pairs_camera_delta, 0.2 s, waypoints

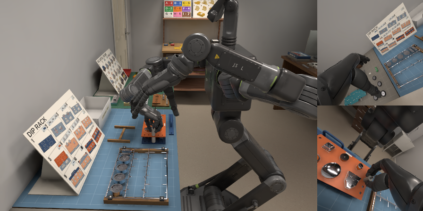R -27 117 1203, 0 91 42, 100 1 -3, 9, tips 15 35 125, 24 58 125, 7 61 126, -10 43 56, -22 41 51. L -8 19 721, -1 91 42, 100 2 -3, 96, tips 15 12 123, 21 -106 124, 4 -106 125, -13 -107 122, -28 -104 102. Base. Camera 687, 0 -91 -42

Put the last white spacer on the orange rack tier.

R: grip=-9 thumb thumb_x=+0 thumb_y=+0 thumb_z=+1 index index_x=+0 index_y=+1 index_z=+0 middle middle_x=-1 middle_y=+0 middle_z=+0 ring ring_x=-1 ring_y=+0 ring_z=+0 little little_x=+1 little_y=-1 little_z=+1 | L: position x=+0 y=+0 z=+0 | base forward=+0 left=+0 turn_left=+0.0
